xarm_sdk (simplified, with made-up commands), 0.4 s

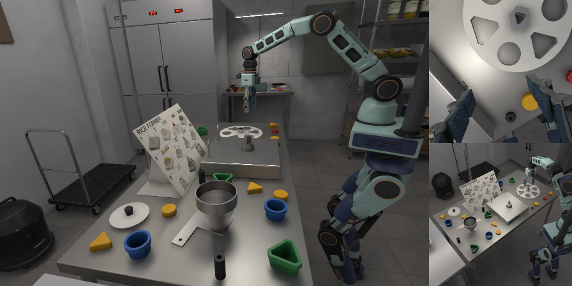R 600 67 199, -1 0 -100, 4 -100 0, 77. Base. Camera 39 1171 502, 55 -74 -38, -81 -58 -6
arm.set_servo_cartesian([600.1, 67.3, 199.2, -179.8, 0.5, 2.1])
arm.set_gripper_position(476)
base.move(0.0, 0.0, 0.0)

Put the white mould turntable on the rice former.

arm.set_servo_cartesian([659.8, 28.7, 134.1, -180.0, 0.1, 2.7])
arm.set_gripper_position(426)
